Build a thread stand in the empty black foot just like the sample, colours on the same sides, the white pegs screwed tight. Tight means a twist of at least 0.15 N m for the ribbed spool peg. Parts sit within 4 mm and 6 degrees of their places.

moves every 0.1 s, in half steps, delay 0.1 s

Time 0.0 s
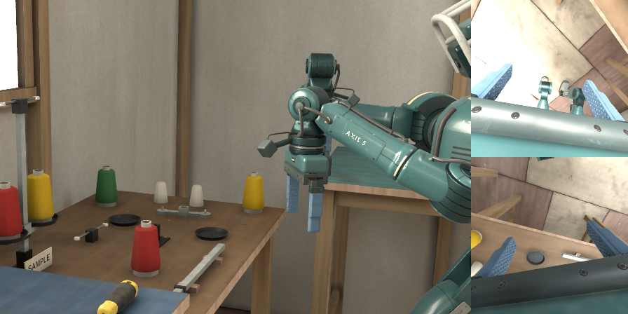C511 R552575646500600500524500403110e559552713 L535585548500600501477499597110e598561519

hold
R500496500 L500496500
R500482500e500482500 L500482500e500482500
R500466500e500466500 L500466500e500466500
R500454500e500456500 L500452500e500456500
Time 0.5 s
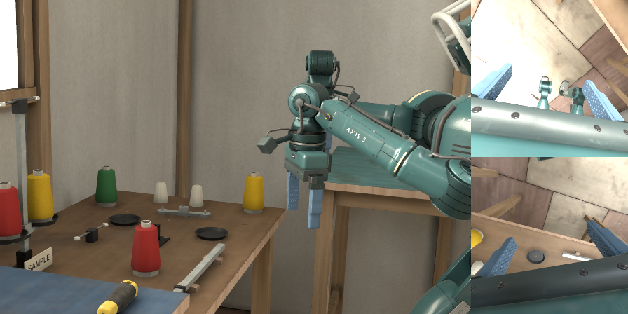C511 R552572646500600500524500403110e559551713 L535582548500600501477499597110e598559519

R500452500e499456497 L500452500e499456502
R500454500e499456497 L500454500e499456502
R500456500e500456500 L500456500e500456500
R500458500e500458500 L500458500e500458500
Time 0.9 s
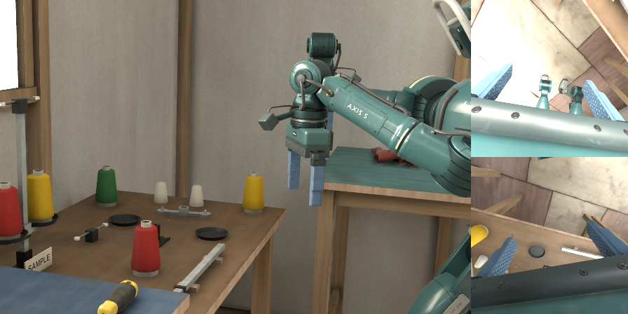C511 R552562646500600500524500403110e559541713 L535572548500600501476499597110e598550519

R500460500e500460500 L500460500e500460500
R500462500e500462500 L500462500e500462500
R500472500e501466503 L500472500e501466498
R500486500e501478503 L500486500e504480497
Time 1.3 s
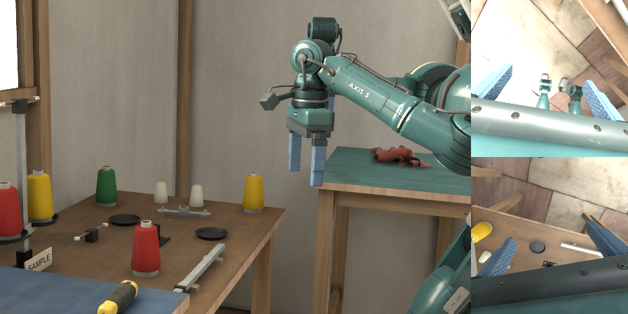C511 R552553646500600500524500403110e559532713 L535563548500600501477499597110e598541519

hold
hold
hold
hold
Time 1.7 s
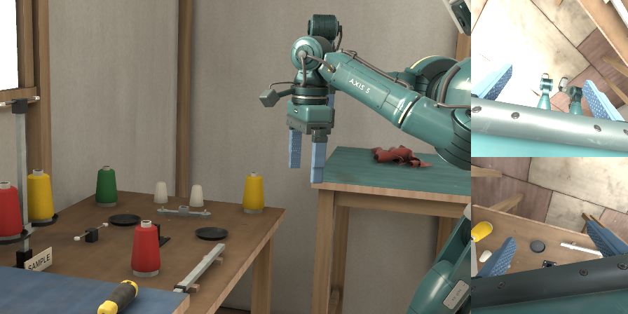C511 R552552646500600500524500403110e559530713 L535563548500600501476499597110e598538519

hold
B505500496
B514499489
B524498481
B534496473
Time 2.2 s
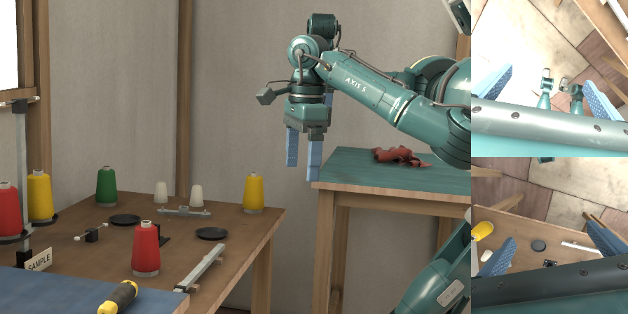C511 R550552647500600500522501403110e558530714 L532562549499600501478499598110e594538519

B544495465
B552495459
B557494455
B562493451
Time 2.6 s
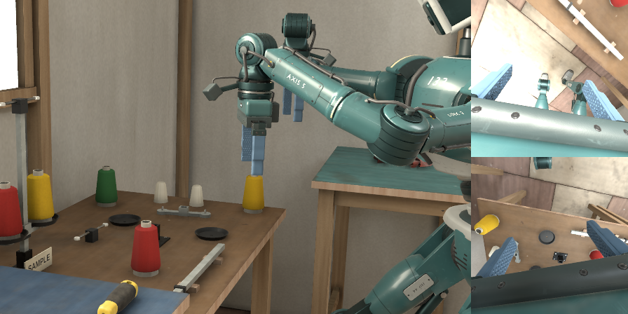C511 R534552655500600500513500401110e549530721 L507562560499600501488499599110e566538524

B565492448
B567492446
B567492446
B565492448
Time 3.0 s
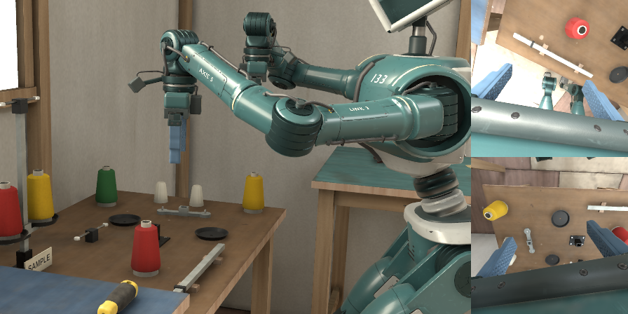C511 R512552671500600500497500400110e537530734 L470562581500600501503499600110e523538536

B562492450
B556493455
B550494460
B542496466
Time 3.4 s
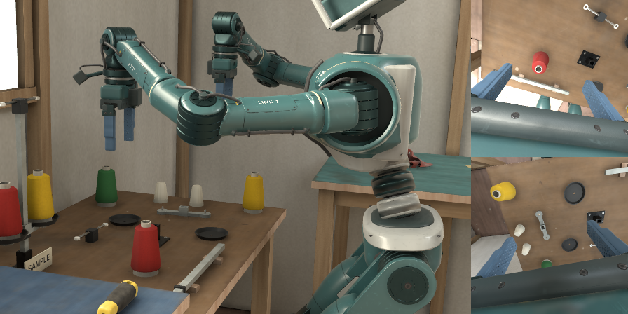C511 R493552689500600500482500402110e527530748 L438563607500600501518499598110e484538554

B534497473
B523498481
B513499490
hold
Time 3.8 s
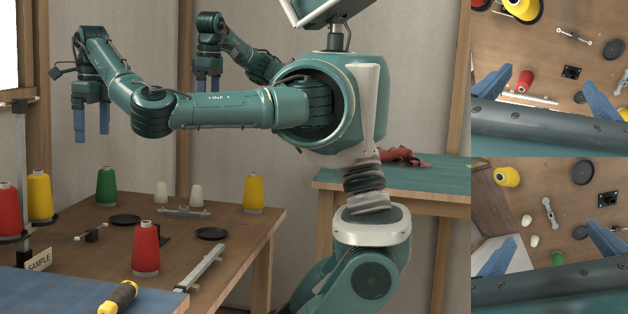C511 R483552701500600500474500403110e522530756 L422563623500600500526499596110e463538567

hold
hold
hold
hold
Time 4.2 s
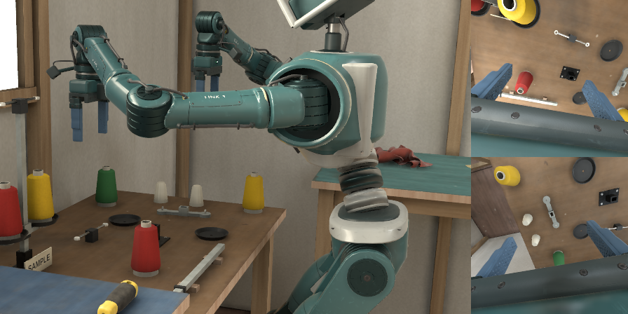C511 R483552701500600500474500404110e522530757 L421562624500600501527499596110e462538568

hold
hold
L518516522505508503460e501502494
L538536550508516506460e502496486
L556550569511522510460e503494484
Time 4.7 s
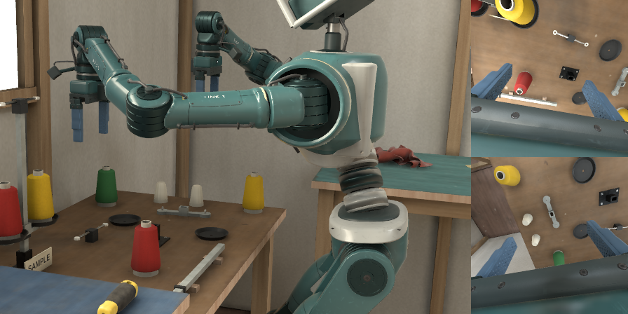C511 R483552701500600500474500404110e522529757 L422564626499600502529498596108e462539567

L566558581515526510460e503506490
L571564588517530510460
L572566590517530510460
L572564590517530510468
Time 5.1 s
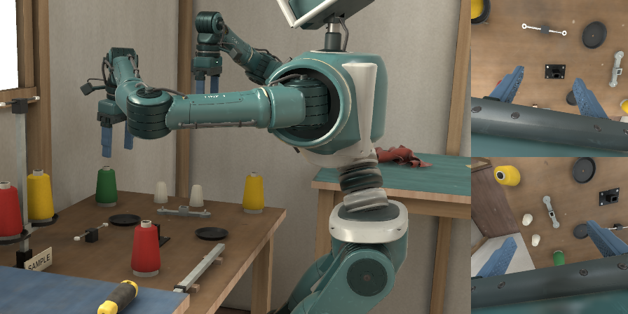C511 R483552701500600500474500404110e522530757 L435576642493599513547492588072e462540566

L575566589517530510500
L572564590516530512500
L572562590515528514500
L570562589515528516500
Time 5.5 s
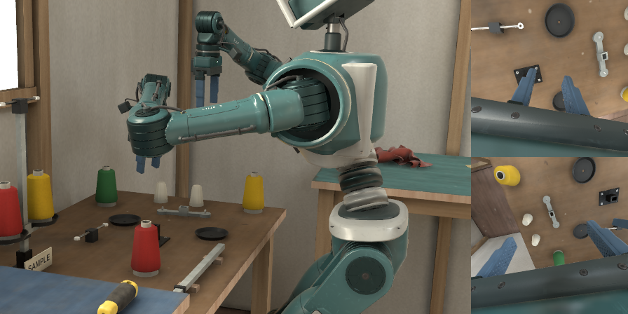C511 R483552701500600500474500404110e522530757 L451590662488596526566488574040e462551573

L571562588514528518500
L573562588515526520500
L570562589515526520500
L570562589513526520500
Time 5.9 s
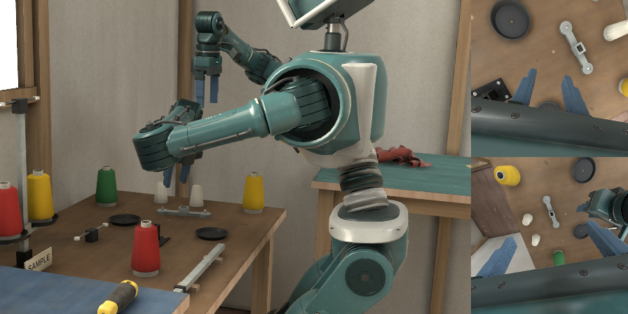C511 R483552701500600500474500404110e522530757 L467603681483591539581491558040e464560586

R496506498500502500500 L567560586513526520500
R478532491500510500500e500492500 L560552573512522517500
R454562485500518500500e497480496 L545540555509518513500
R436582480498524499500e483484485 L524524529
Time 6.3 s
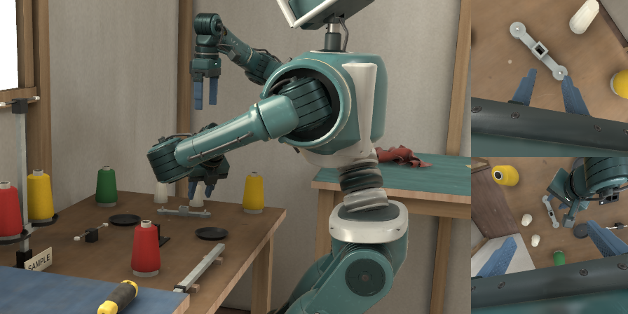C511 R481555701500600501471501404110e522529757 L481616700479584550591498541040e470570600

R425596477498528499500e467508475 L506510510
R421602475499530502500
R421604475499530502500 L498500499
R423604476499530502500
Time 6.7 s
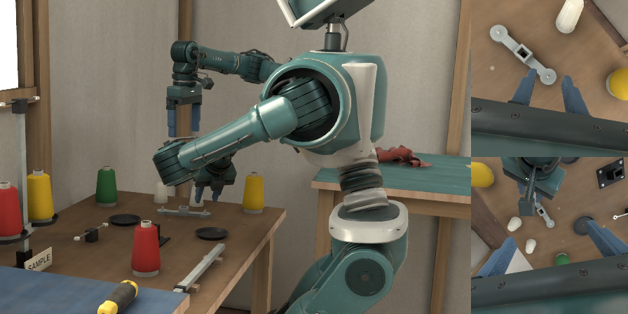C511 R466575696501600501452501412110e515530752 L484619704478582553593500538040e472571603

R421604475499530502500
R422604473499530502500
R422604473499530502500
R421604475499530502500
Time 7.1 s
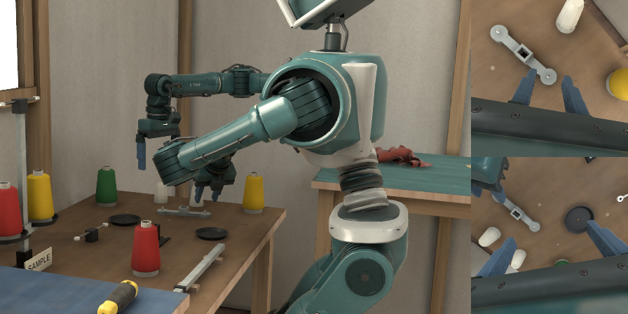C511 R450597691501600500434501425110e506540741 L484618703478582553593500538040e472571603

R423602476499530502500
R431594478499528502500
R442578481499522502500
R466546488499512502500
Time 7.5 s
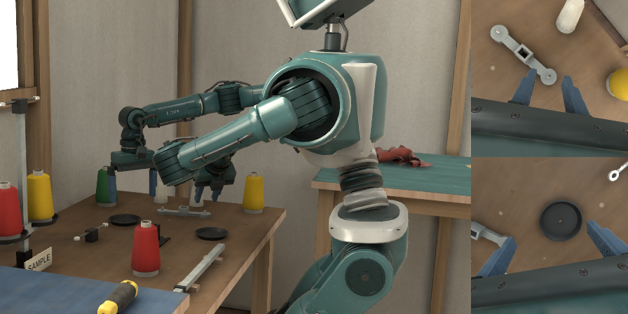C511 R434618687501600500420501440110e498551724 L484618703478582553593500538040e472571603

hold
hold
hold
R500516500500500500496
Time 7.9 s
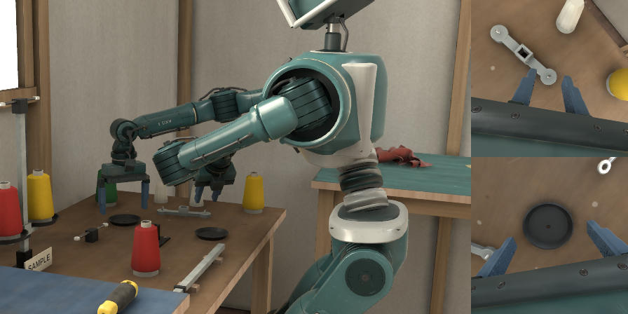C511 R430624685500600500417500445110e496554717 L484618704478582553593500538040e472571603

R501532503
R502538501
R500530500
R500518500
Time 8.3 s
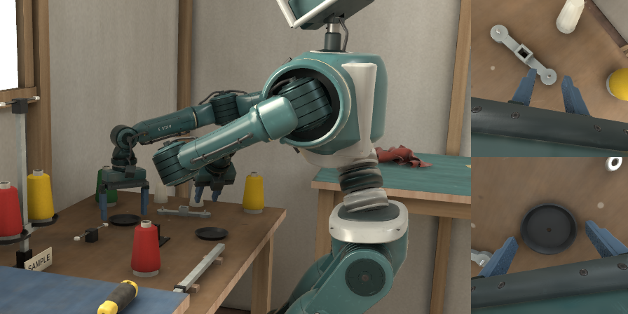C511 R430629686500600500417500445106e496556716 L484618703478582553593500538040e472571603

R500506500
hold
R500500500500502500460
R500500500500502500460
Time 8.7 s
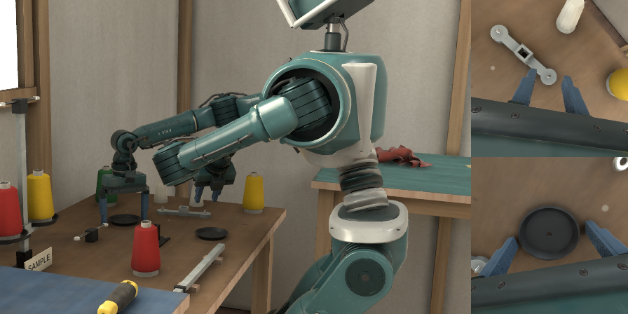C511 R430632686500600500417500444106e496557715 L484618703478582553593500538040e472571603

R500500500500500500460
R500500500500500500460
R500500500500500500460
R500500500500500500490
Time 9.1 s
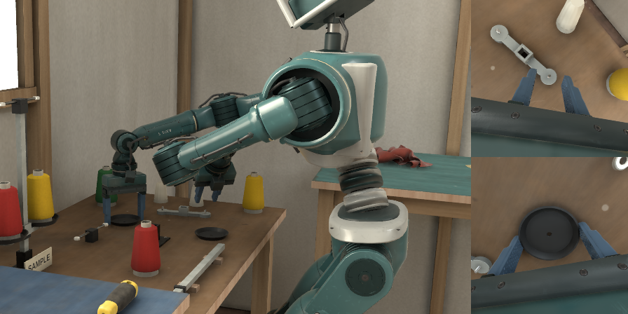C511 R430632686500600500416500445085e496557715 L484618703478582553593500538040e472571603

R500500500500500500490
R500500500500500500490
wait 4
R503480504
R510460511500498500500
R529456532500496500500
R551466551500492500500
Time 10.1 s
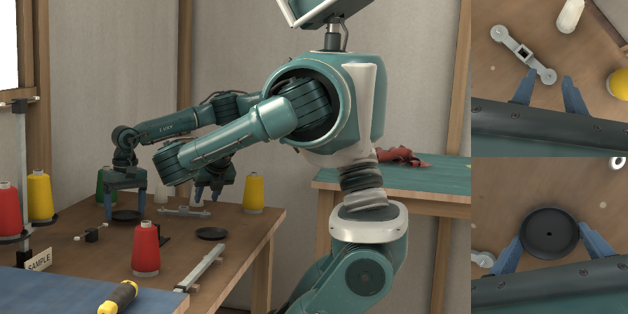C511 R431628687500600500417500445085e497555719 L484618703478582553593500538040e472571603

R565472567500490500500
R571476574501490498500
R571480574501490498500
R564486564501490498500
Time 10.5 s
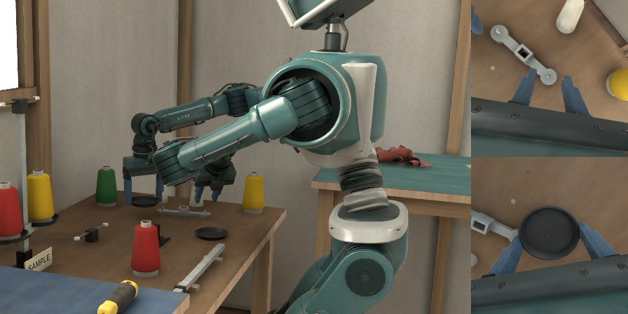C511 R443621700499600500420500439085e506551739 L484618703479582553593500538040e472571603

R542508542
R520528523
R507526508
hold
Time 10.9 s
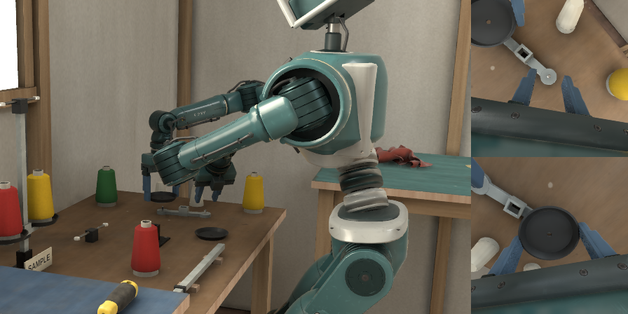C511 R453622709500600500423500436085e515551749 L484618703478582553593500538040e472571603

hold
hold
R500502500497500501500
R500506500
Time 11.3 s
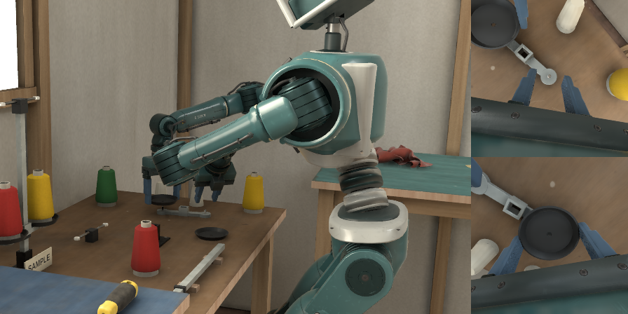C511 R453624710500600500423500436085e515552749 L484618703478582553593500538040e472571603

R499510502497500501500
R499512502498500499500
R499512502498500499500
R500512500
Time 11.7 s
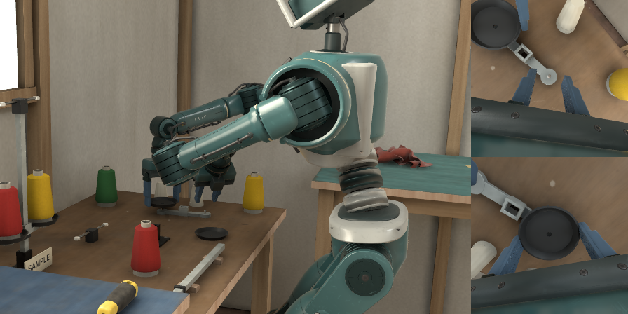C511 R453626710500600498423499436085e515553749 L484618703478582553593500538040e472571603

R500510500
R500510500
R500512500
R500514500
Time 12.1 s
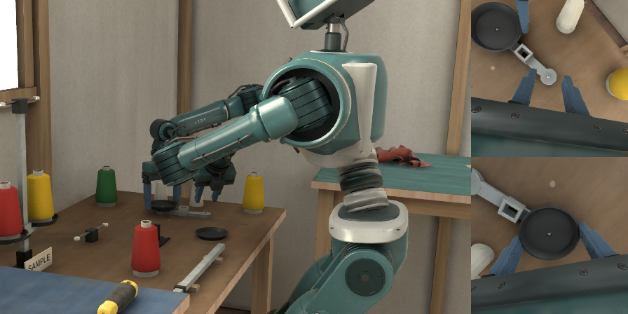C511 R453628710500600498423499436085e515554748 L484618703478582553593500538040e472571603

R500508500
hold
hold
R500500500498500499512
hold
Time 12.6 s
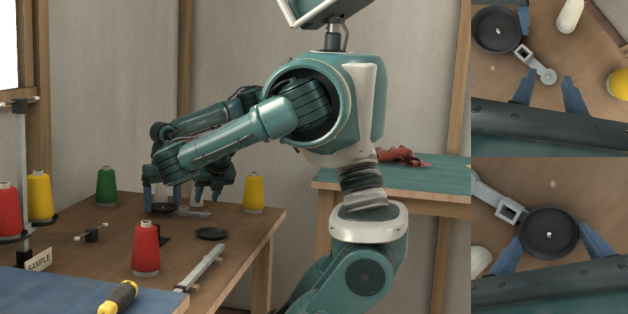C511 R453629710500600498423499436085e515555748 L484618703478582553593500538040e472571603

R500500500500500500500
hold
hold
hold
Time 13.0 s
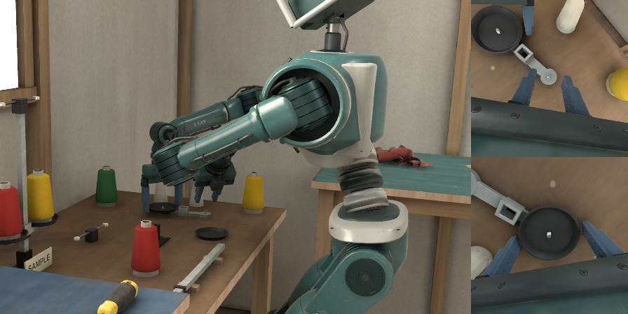C511 R453630710500600498423499436097e515555748 L484618703478582553593500538040e472571603

R501476503
R498452513500500500469
R493444543
R489448573500496500500
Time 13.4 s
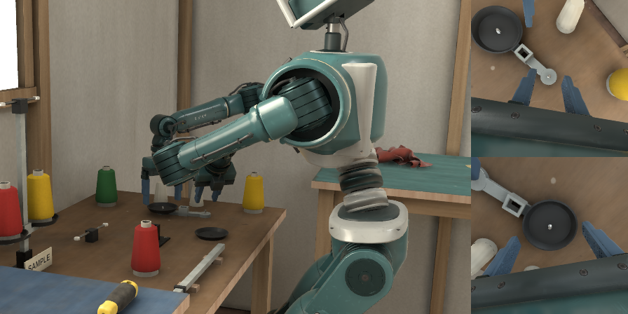C511 R453623712500600498423499436092e516552749 L484618703478582553593500538040e472571603

R487452591500478500500
R485458595502456501500
R486472589503440504500
R488490576503434504500
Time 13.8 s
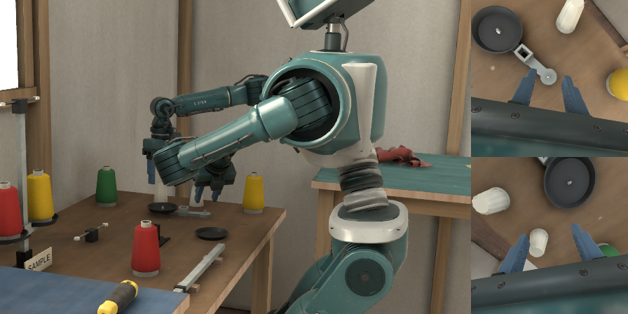C511 R450613731500600498439499421066e520547754 L484618703478582553593500538040e472571603

R493512552504446502500
R494526530502462501500
R498522513502480501500
hold
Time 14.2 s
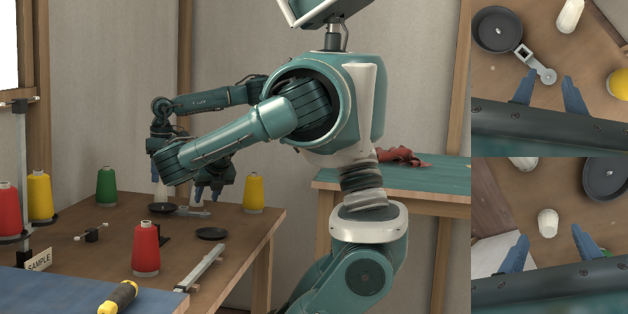C511 R448616741500600500471500404066e521547755 L484618703478582553593500538040e472571603

hold
hold
R500520500500500500488
R500538500
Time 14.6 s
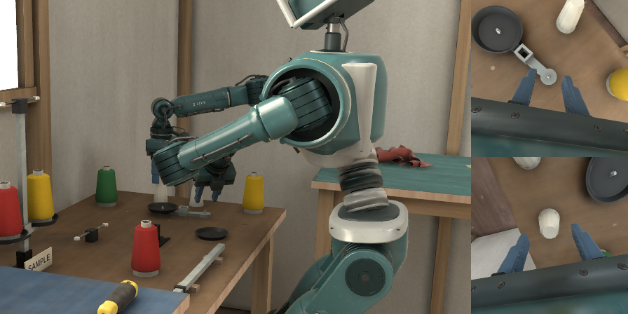C511 R448616742500600500472500404066e521547755 L484618703478582553593500538040e472571603

R500546500
R500542500
R500540500
R500534500
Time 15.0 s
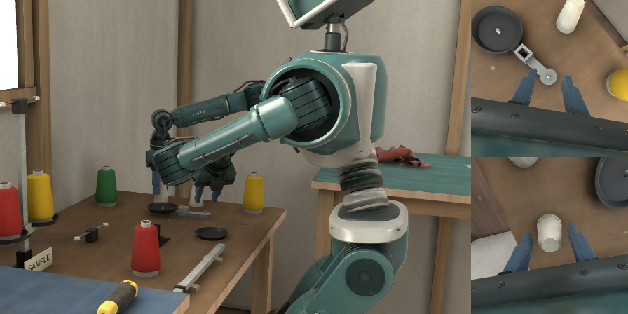C511 R448626741500600500472500404054e520551754 L484618703478582553593500538040e472571603

R500520500
R500508500
R500500500
R500500500500500500460
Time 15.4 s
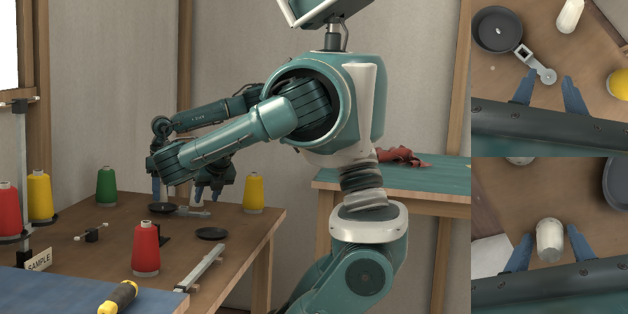C511 R448630742500600500472500404054e520553753 L484618703478582553593500538040e472571603

R500498500500500500460
R500498500500500500460
R500500500500500500460
R500500500500502500490
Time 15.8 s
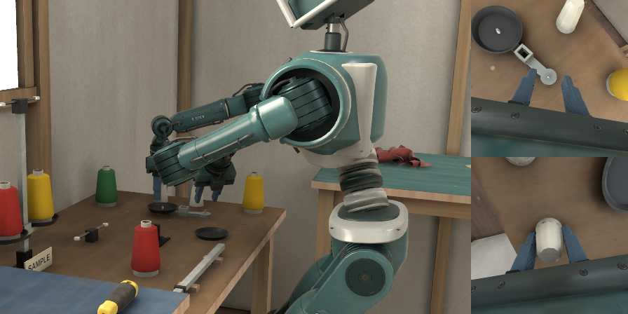C511 R448629742500600500472500404039e520553753 L484618703478582553593500538040e472571603

R500500500500500500490
R500500500500500500490
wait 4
R500478496
R502456486500496500500
